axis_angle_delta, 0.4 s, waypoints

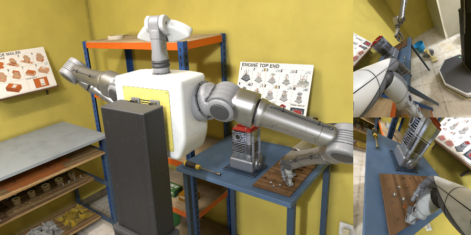R 494 -293 31, 0 4 -100, 74 68 3, 5, tips 17 35 123, 19 66 124, 7 47 80, -11 43 71. L 311 359 117, 0 0 -100, -30 95 0, 74, tips 9 10 133, 16 -112 134, 6 -47 81, -11 -43 72. Base. Camera -827 -788 817, 73 61 -31, 62 -78 -8

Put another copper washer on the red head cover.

right position: -0.8 0.5 -2.2; rotation: -0.08 0.08 0.99 0.4; gripper: 0.5; thumb: 0.0 0.0 0.0; index: 0.0 0.0 0.0; middle: 0.0 0.0 0.0; ring: 0.0 0.0 0.0
left position: 0.0 0.0 0.0; rotation: -0.97 -0.24 -0.01 0.1; gripper: 7.4; thumb: 0.0 0.0 0.0; index: 0.0 0.0 0.0; middle: 0.0 0.0 0.0; ring: 0.0 0.0 0.0
base: 0.0 0.0 0.0
